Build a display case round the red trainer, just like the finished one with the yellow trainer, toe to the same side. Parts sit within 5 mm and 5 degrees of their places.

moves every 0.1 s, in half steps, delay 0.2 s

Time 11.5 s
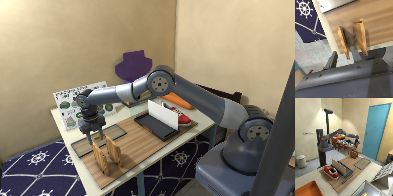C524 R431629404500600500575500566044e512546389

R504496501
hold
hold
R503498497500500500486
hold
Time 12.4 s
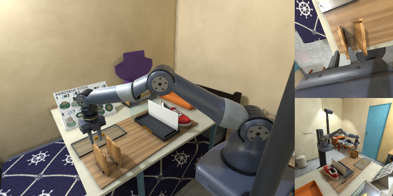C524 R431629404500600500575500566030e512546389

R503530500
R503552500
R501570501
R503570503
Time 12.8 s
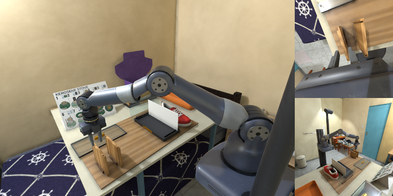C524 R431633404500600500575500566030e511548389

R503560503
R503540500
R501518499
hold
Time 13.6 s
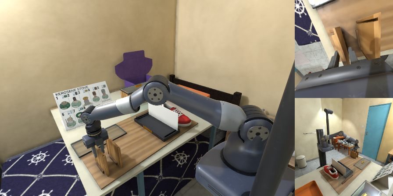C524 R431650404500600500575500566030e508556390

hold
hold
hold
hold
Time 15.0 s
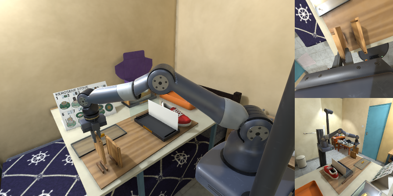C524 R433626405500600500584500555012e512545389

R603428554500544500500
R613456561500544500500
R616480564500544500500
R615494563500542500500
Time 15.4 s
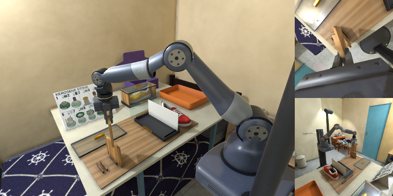C524 R451608416500600500597500525012e527525392

R615498563500542500500
R616498564500544497500
R616498564500544497500
R615498563500542500500
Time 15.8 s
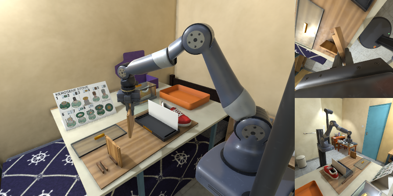C524 R476606431499600500600501492012e544512396

R616498564500542500500
R613498564501542499500
R615500565501544499500
R613498564500544500500
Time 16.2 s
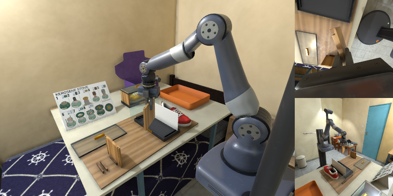C524 R500606445500600499592500460012e557506399

R610498561500542500500
R602500556501538499500
R585504548501532499500
R556510531501522499500
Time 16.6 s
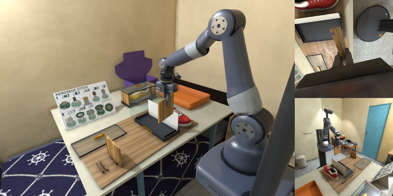C524 R524607459499600499574500433012e569503401

R529516516500510500500
R509512505
R501504501500500500500
R501498499
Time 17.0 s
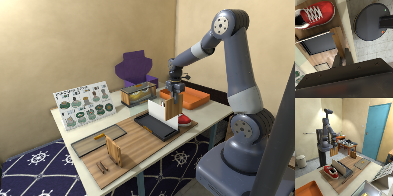C524 R535609465499600500564500423012e573503404

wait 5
R499500499
hold
hold
hold
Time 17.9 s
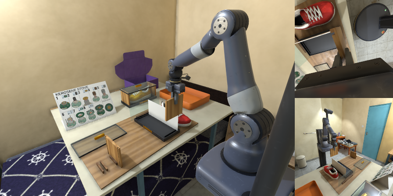C524 R535610465500600500564500423012e572503405

R499500504
R493502507
R489504512
R488506513
R490508510
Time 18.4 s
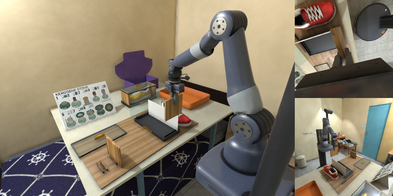C524 R534610466500600500564500423012e572504406

R497510503
R501512499
R501512499
R501512499
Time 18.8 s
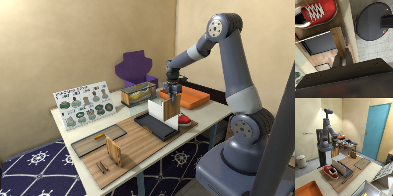C524 R531612468500600500564500423012e570506408

R501510499
R501506499
hold
hold
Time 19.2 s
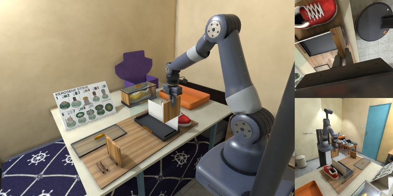C524 R532615468500600500564500423012e569506410

hold
hold
R500510500
R500526500
R501550499
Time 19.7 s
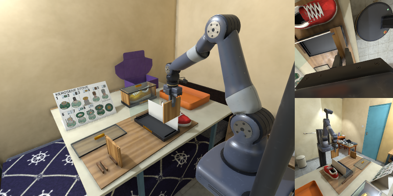C524 R532616468500600500564500423012e569506410

R501568499
R501580499
R499578499
R499566499
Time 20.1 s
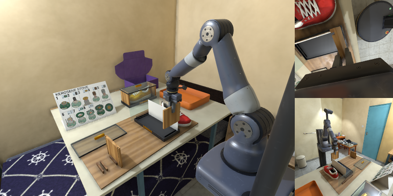C524 R532629468500600500564500423012e566510415

R500554497
R500538497
R500526497
R500518497
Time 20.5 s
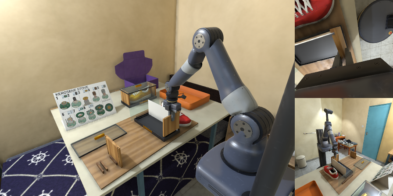C524 R532643468500600500564500423012e561517423

R500514497
R501508499
R501502499500500500500
hold
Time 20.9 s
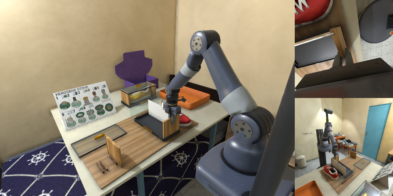C524 R531647468500600500564500423012e559519425

hold
hold
R501498499
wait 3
R501500499500500500514
hold
hold
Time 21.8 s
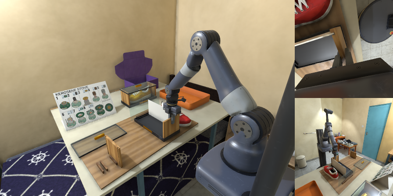C524 R531647468500600500564500423012e559520425

hold
hold
hold
hold
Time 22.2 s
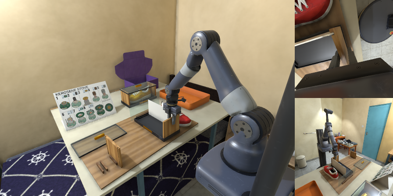C524 R531647468500600500564500423026e559520425

hold
hold
R500490500
R501478499
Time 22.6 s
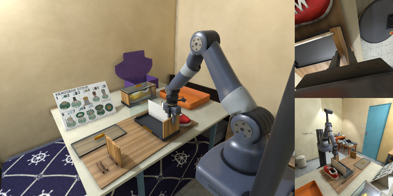C524 R531647468500600500564500423026e559520425

R501454499
R503436500500502500540
R503442506500506500540
R505458515500514500540
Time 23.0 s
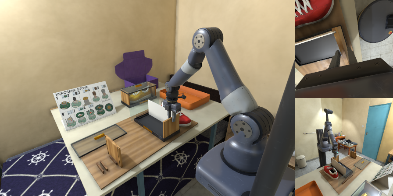C524 R531640468500600500564500423026e561517423

R508476538500530500540
R513490559500546500540
R516498573500560500540
R517500580500566500540
